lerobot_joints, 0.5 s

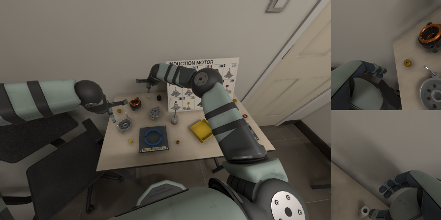R joints 111 5 45 56 36 -9 -10, 707 -72 81, 5 25 -97, 98 -18 1, 31, tips 13 18 105, 20 62 105, 5 61 105, -8 34 56. L joints 132 22 57 111 70 5 11, 519 146 127, -1 1 -100, -95 -31 1, 81, tips 13 11 103, 20 -89 104, 5 -89 105, -9 -33 56. Torso joints 634. Base. Head -16 51. Camera 129 -21 562, 61 -18 -78, -28 -96 0
{"right_j1.pos": 111.0, "right_j2.pos": 4.8, "right_j3.pos": 44.5, "right_j4.pos": 56.1, "right_j5.pos": 35.7, "right_j6.pos": -9.5, "right_j7.pos": -9.7, "right_grip.pos": 39, "right_thumb_x.pos": 12.8, "right_thumb_y.pos": 17.6, "right_thumb_z.pos": 104.5, "right_index_x.pos": 20.0, "right_index_y.pos": 61.6, "right_index_z.pos": 105.4, "right_middle_x.pos": 5.1, "right_middle_y.pos": 61.2, "right_middle_z.pos": 105.3, "right_ring_x.pos": -8.3, "right_ring_y.pos": 33.5, "right_ring_z.pos": 55.5, "left_j1.pos": 131.8, "left_j2.pos": 21.8, "left_j3.pos": 56.8, "left_j4.pos": 110.7, "left_j5.pos": 70.4, "left_j6.pos": 5.2, "left_j7.pos": 11.2, "left_grip.pos": 100, "left_thumb_x.pos": 12.7, "left_thumb_y.pos": 10.6, "left_thumb_z.pos": 103.2, "left_index_x.pos": 19.7, "left_index_y.pos": -89.0, "left_index_z.pos": 104.3, "left_middle_x.pos": 5.3, "left_middle_y.pos": -89.5, "left_middle_z.pos": 105.3, "left_ring_x.pos": -8.8, "left_ring_y.pos": -33.5, "left_ring_z.pos": 55.6, "t1.pos": 634.3, "forward.pos": 0.0, "left.pos": 0.0, "turn_left.pos": 0.0, "pan.pos": -16.2, "tilt.pos": 50.7}

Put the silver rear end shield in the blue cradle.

{"right_j1.pos": 111.1, "right_j2.pos": 4.8, "right_j3.pos": 44.6, "right_j4.pos": 56.2, "right_j5.pos": 35.8, "right_j6.pos": -9.4, "right_j7.pos": -9.7, "right_grip.pos": 40, "right_thumb_x.pos": 12.8, "right_thumb_y.pos": 17.4, "right_thumb_z.pos": 104.5, "right_index_x.pos": 19.6, "right_index_y.pos": 62.0, "right_index_z.pos": 105.4, "right_middle_x.pos": 5.1, "right_middle_y.pos": 61.4, "right_middle_z.pos": 105.3, "right_ring_x.pos": -9.1, "right_ring_y.pos": 33.5, "right_ring_z.pos": 55.6, "left_j1.pos": 129.6, "left_j2.pos": 14.3, "left_j3.pos": 56.4, "left_j4.pos": 110.9, "left_j5.pos": 69.2, "left_j6.pos": 6.1, "left_j7.pos": 18.9, "left_grip.pos": 100, "left_thumb_x.pos": 12.6, "left_thumb_y.pos": 10.3, "left_thumb_z.pos": 103.3, "left_index_x.pos": 19.7, "left_index_y.pos": -89.0, "left_index_z.pos": 104.3, "left_middle_x.pos": 5.3, "left_middle_y.pos": -89.5, "left_middle_z.pos": 105.3, "left_ring_x.pos": -8.8, "left_ring_y.pos": -33.5, "left_ring_z.pos": 56.4, "t1.pos": 634.1, "forward.pos": 0.0, "left.pos": -0.1, "turn_left.pos": 0.0, "pan.pos": -16.1, "tilt.pos": 50.7}
